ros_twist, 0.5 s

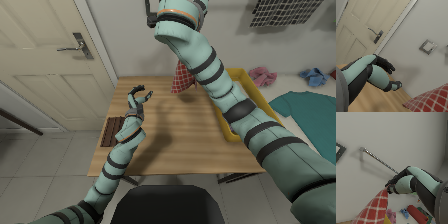R 597 -90 407, 70 -20 -68, 52 -51 68, 0, tips 13 39 104, 18 43 106, 3 37 105. L 508 88 201, 80 -59 -9, -59 -81 0, 32, tips 13 -17 104, 18 -61 105, 3 -62 105. Base. Head 0 46. Camera 143 0 551, 59 0 -81, 0 -100 0

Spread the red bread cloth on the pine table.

right_twist: {linear: {x: 0.000, y: 0.000, z: 0.000}, angular: {x: 0.00, y: 0.00, z: 0.00}}
right_gripper: {position: 0.000}
right_thumb: {thumb_x: 0.000, thumb_y: 0.000, thumb_z: 0.000}
right_index: {index_x: 0.000, index_y: 0.000, index_z: 0.000}
right_middle: {middle_x: 0.000, middle_y: 0.000, middle_z: 0.000}
left_twist: {linear: {x: 0.000, y: 0.000, z: 0.000}, angular: {x: 0.00, y: 0.00, z: 0.00}}
left_gripper: {position: 0.032}
left_thumb: {thumb_x: 0.000, thumb_y: 0.000, thumb_z: 0.000}
left_index: {index_x: 0.000, index_y: 0.000, index_z: 0.000}
left_middle: {middle_x: 0.000, middle_y: 0.000, middle_z: 0.000}
cmd_vel: {linear: {x: 0.000, y: 0.000}, angular: {z: 0.000}}
head: {pan: 0.00, tilt: 0.00}
